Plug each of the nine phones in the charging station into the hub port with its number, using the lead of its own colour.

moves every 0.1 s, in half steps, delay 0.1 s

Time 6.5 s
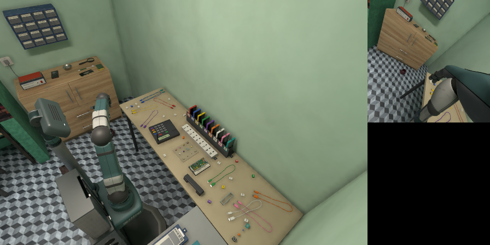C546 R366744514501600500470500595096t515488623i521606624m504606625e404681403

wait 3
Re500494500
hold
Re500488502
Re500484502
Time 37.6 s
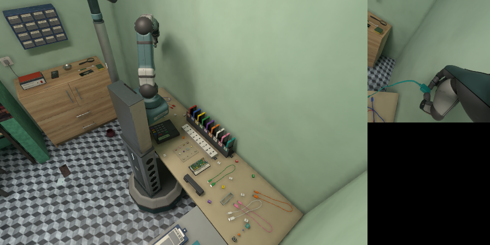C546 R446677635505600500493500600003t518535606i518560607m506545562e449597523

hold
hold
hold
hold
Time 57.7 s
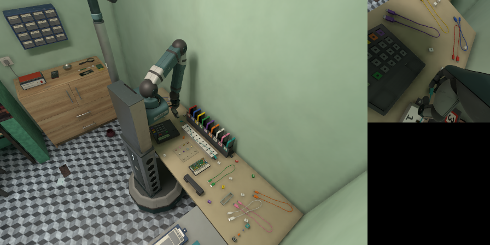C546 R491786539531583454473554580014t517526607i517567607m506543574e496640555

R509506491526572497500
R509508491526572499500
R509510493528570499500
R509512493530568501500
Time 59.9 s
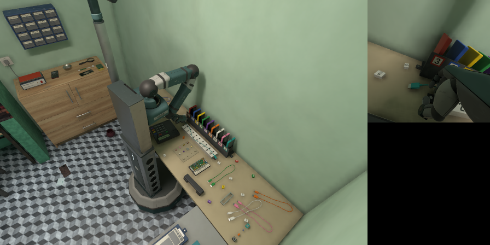C546 R499801541492597522594500535014t517526607i517567607m506543574e517677546

R504514542478454486500t500504499i500497499m500500499
R504516534483462488500t500499501i500501501m500500501
R500520522489476493500m500500501
R501524514496488496500
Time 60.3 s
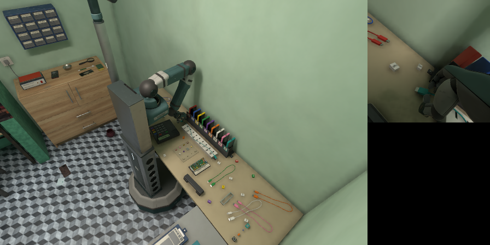C546 R500804548496600505578500562008t517530606i518563607m506543573e512674552

R501524506i499503500
R500514500
hold
Ri500499500
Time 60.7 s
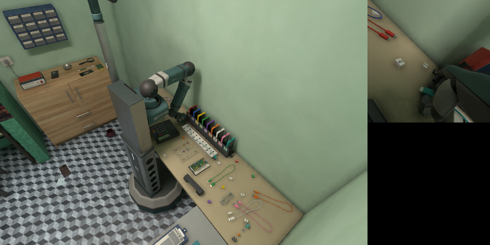C546 R500809549498600503575500566012t517528606i517567608m506544574e511677554

Ri500499500
Rt500505500i500495500
hold
Ri500495500
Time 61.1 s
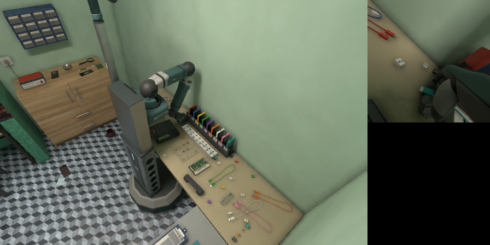C546 R500809549498600503575500566011t517529607i517565608m506544574e511677553

Ri500495500
Ri500495500
Rt501500498i501497498
Rt501507495i502492494m500500497
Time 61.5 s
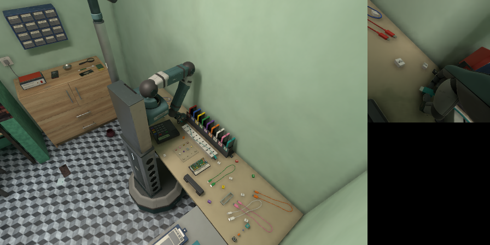C546 R500809549498600503575500566005t517532607i518560608m506544574e511677553

Rt502514492i503487491
Rt502517492i503484491m500500497
Rm500500497
Rm500500497
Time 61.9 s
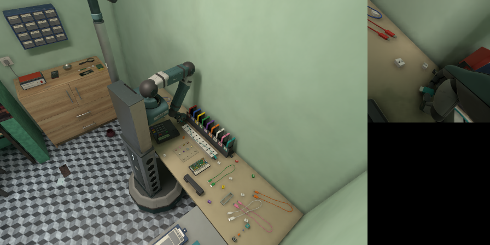C546 R500809549498600503575500566003t518533606i519559607m506544571e511677553

Rm500500497
Rt502517491m500500497
R500492500
R500484500m500500497
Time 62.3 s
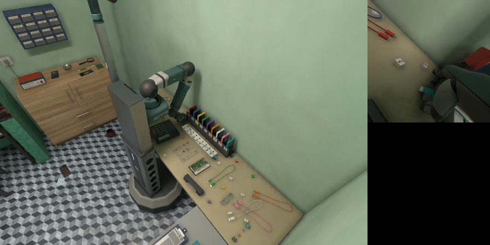C546 R500809549498600503575500566003t518533606i519559608m506544567e511677553

R500482500
R500484500m500500497
R500490500
hold
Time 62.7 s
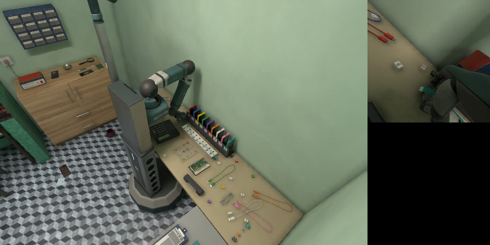C546 R500805549498600503575500566003t518533606i519559608m506544564e510674553

Rm500501499
hold
R500498500t502519488i504481487
R496492498498500500500t503522486i505478485
R494484497498498502500t503523485i505478484
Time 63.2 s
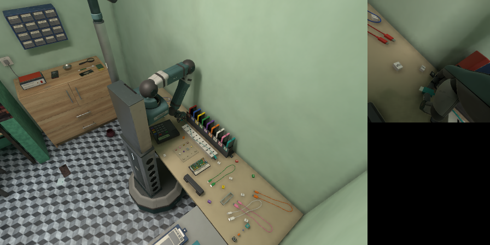C546 R500804549498600503575500566004t518533606i518559608m506545562e510673553

R495476494496500502500t503524485i506477484
R501472490496502504500i505477483
R508472485495506507500
R514472480493510509500
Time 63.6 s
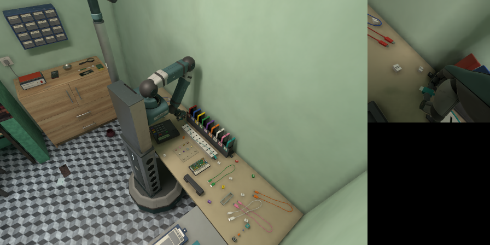C546 R500799548495600500575503566003t518533607i518559608m506545562e510667553

R512464477489510511500
R509452471487510513500
R513436467486514518500
R522426459484518520500
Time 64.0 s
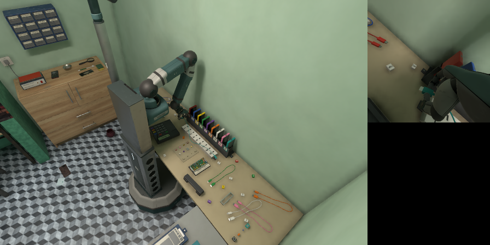C546 R501790542486599493580516558003t518533607i519559608m506545562e512654547

R535426450486522518500
R546432443490528515500
R554432436490532515500
R553428432492532515500
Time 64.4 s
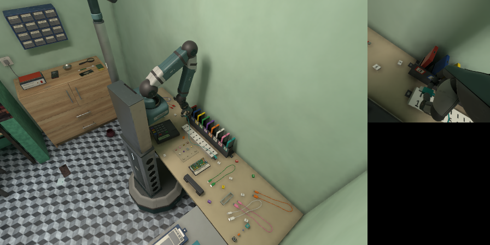C546 R510772529469595489587532538003t518533607i519559608m506545562e510625524

R555422430493532513500
R557416430497530506500
R561414429498528500500
R563416427500528496500
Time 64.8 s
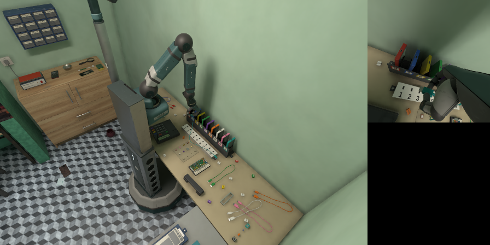C546 R519757517462592494590538519003t518533607i519559608m506545562e502612510

R565420427501528492500
R563422429501526490500
R559418433501522486500
R554416440500518484500
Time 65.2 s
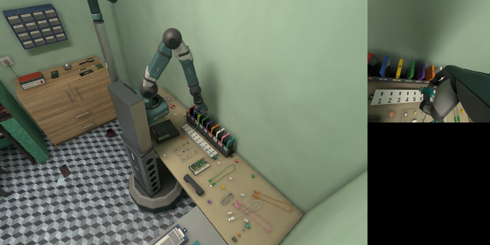C546 R533739503468595502595532500003t518533607i519559608m506545562e488601497

R547414449498514484500
R542412457501514486500
R533414468501514490500
R520418482503514494500
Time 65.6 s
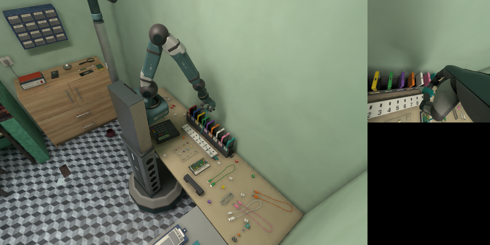C546 R543718493480598506597521488003t518533607i519559608m506545562e468594493

R513422493506514497500
R508424499506514499500
R503424506506514503500
R497422514509516505500
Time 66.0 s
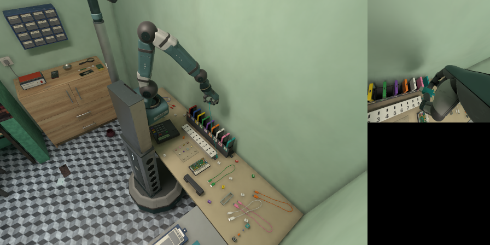C546 R545703492482598512596520479003t518533607i519559608m506545562e458592493

R483426532511518511500
R469434550514518515500
R462446560512516517500
R459456565510514519500
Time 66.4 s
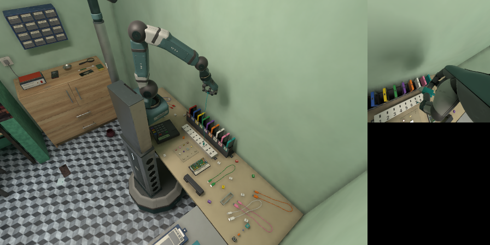C546 R539686502475594524589532469003t518533607i519559608m506545562e445592494

R457460567508512519500
R455460569508510519500
R450462576506508519500
R444468580504506520500
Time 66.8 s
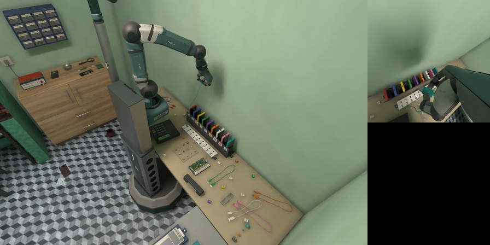C546 R531678515466589531582544464003t518533607i519559608m506545562e440592493

R444478580502500518500
R448484578500496516500
R453488569497492512500
R458492561497492510500
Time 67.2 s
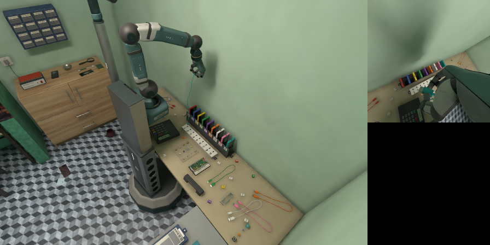C546 R519673530456584532576554465003t518533607i519559608m506545562e438593490

R460494557499490508500
R463496552499490506500
R467496546498490504500
R472496539498488502500
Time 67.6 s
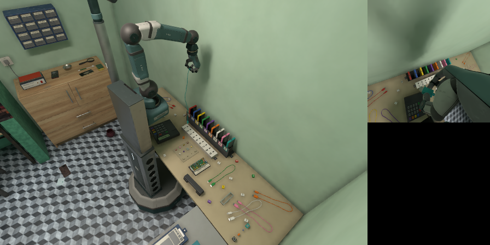C546 R511671541449582527576557469003t518533607i519559608m506545562e439593488

R481498528498490502500
R486500520500494502500
R490500515500494500500
R491500513500494500500
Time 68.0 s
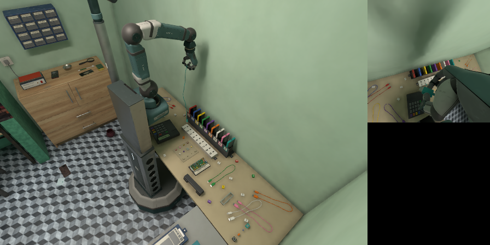C546 R506671547447581523577558474003t518533607i519559608m506545562e441592488

R491500511500496500500
R493500509500496500500
hold
hold
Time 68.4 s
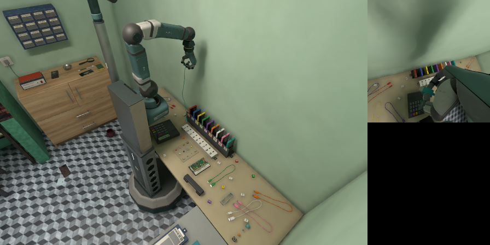C546 R505671549446581521578558476003t518533607i519559608m506545562e441592487

hold
hold
hold
hold
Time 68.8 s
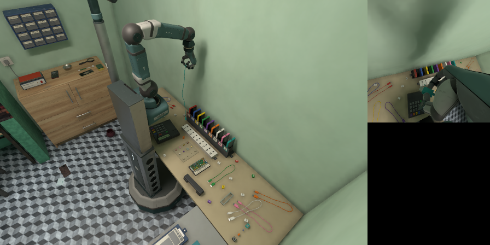C546 R505671549446581521578558477003t518533607i519559608m506545562e441592487

hold
hold
hold
hold
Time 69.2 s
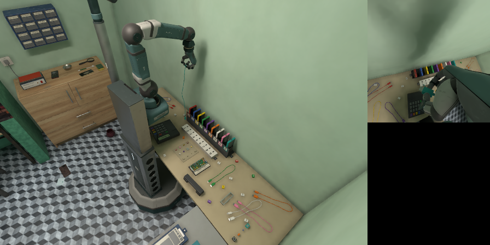C546 R505671549446581521578558476003t518533607i519559608m506545562e441592487

hold
hold
hold
hold
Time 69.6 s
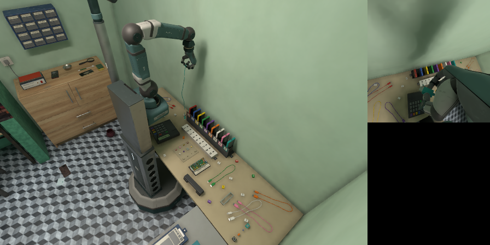C546 R505671549446581521578558476003t518533607i519559608m506545562e441592487

hold
hold
hold
hold
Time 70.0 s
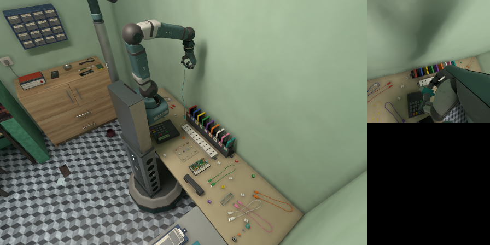C546 R505671549446581521578558476003t518533607i519559608m506545562e441592487

hold
Rt501524484i505476482
hold
hold
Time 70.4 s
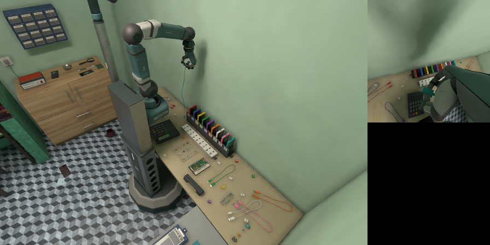C546 R505671549446581521578558476003t517533606i518559609m506545562e441592487

hold
hold
hold
hold
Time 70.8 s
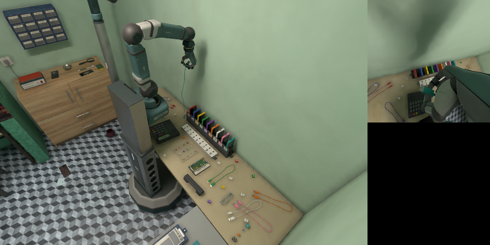C546 R505671549446581521578558476002t515534606i519558608m506545562e441592487

hold
hold
hold
Rt505523484i505478484
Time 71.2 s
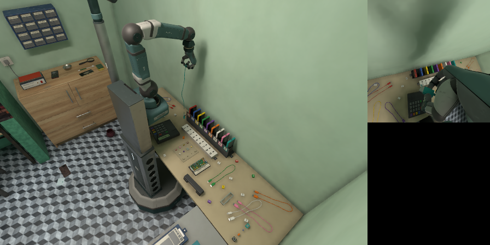C546 R505671549446581521578558476002t515534606i519558608m506545562e441592487

hold
hold
hold
hold
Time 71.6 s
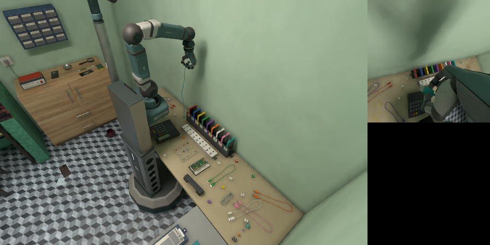C546 R505671549446581521578558476002t516534606i518558608m506545562e441592487

hold
hold
hold
hold
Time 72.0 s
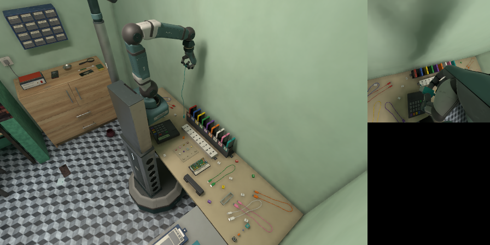C546 R505671549446581521578558476002t516534606i518558608m506545562e441592487

hold
hold
hold
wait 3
R502506498
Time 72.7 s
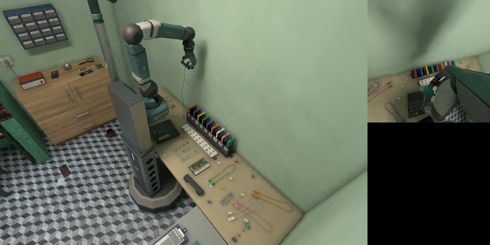C546 R505671549446581521578558476002t516534606i518558608m506545562e441592487

R502510498502498498500
R502512496
R502512496502496498500
R504512496502496498500
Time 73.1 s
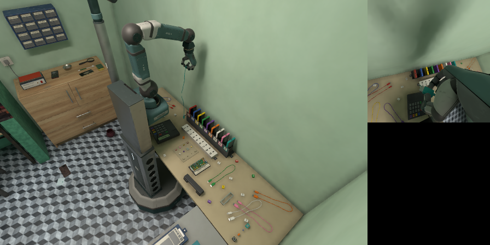C546 R505673548447582521579557478002t516534606i518558608m506545562e441592487

R504514496502498498500
R505520491502496496500
R507528489503492494500
R508534485503492494500
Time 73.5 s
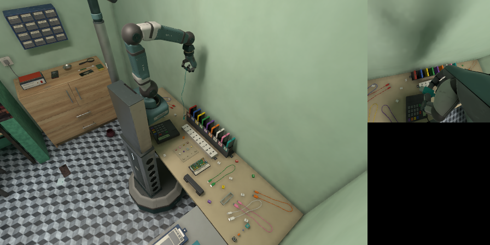C546 R506678547448583520582555483002t516534606i518558608m506545562e440593487

R510534485501492494500
R512534483501492494500
R512534483501494494500
R512536481501492494500t505524484i505478485
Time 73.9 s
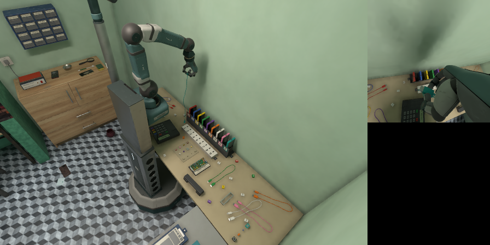C546 R508685544451585519585552488002t516534606i518558608m506545562e441592488

R514540476501492492500
R517542474501492492500
R517538474499492494500
R516534476500492496500
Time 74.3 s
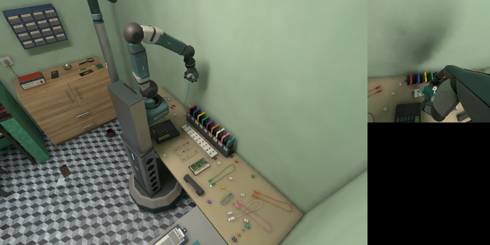C546 R511694539454587517588548493002t517534606i518558608m506545562e442592490

R516532478498494496500
R516530478498494498500
R517534474498492498500
R523542465497490494500
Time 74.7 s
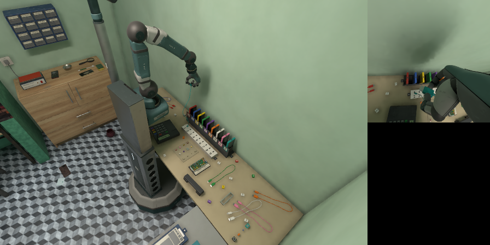C546 R515702534455588512589546498002t517534606i518558608m506545562e447592493

R529552455497486490500
R536562444495480486500
R542570437492476485500
R543572435492476483500
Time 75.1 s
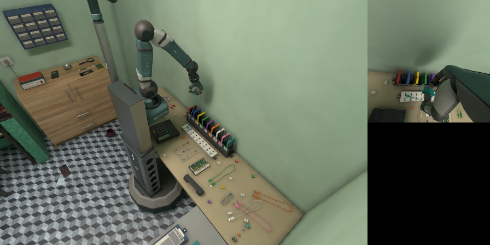C546 R521713524460592504592539507002t517534606i518558608m506545562e454592496

R543572433490474481500
R543572431488474479500
R541570433486474479500
R539568436484474480500
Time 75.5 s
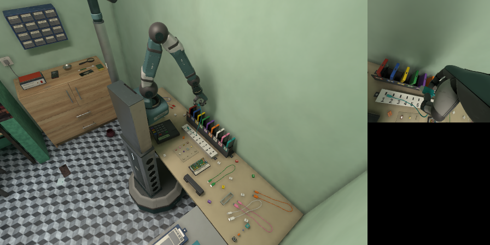C546 R531729510473596491593528522002t517534606i518558608m506545562e471595498

R538566438484474478500
R536566440481476474500
R532568442481476470500
R530570445479478470500
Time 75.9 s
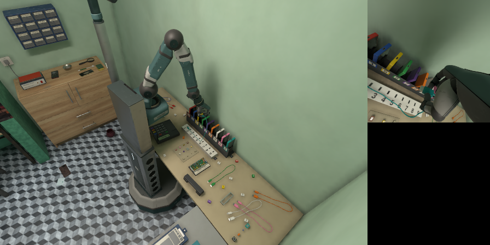C546 R540746496496596473591515538002t517534606i518558608m506545562e495605495

R529572447477480470500
R529574447475482470500
R525576449475484470500
R523578451473486471500
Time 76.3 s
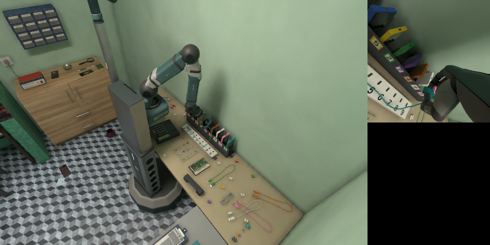C546 R547761484520588457587504549002t517534606i518558608m506545562e516624489

R521578454471486473500
R519578454471488473500
R517576456471490475500
R518572464474492481500
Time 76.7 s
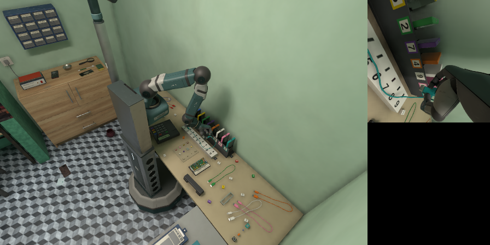C546 R551776475538574444583499555002t517534606i518558608m506545562e528645484

R517566474478494484500
R515556490487494489500
R512546503493496495500
R511538507
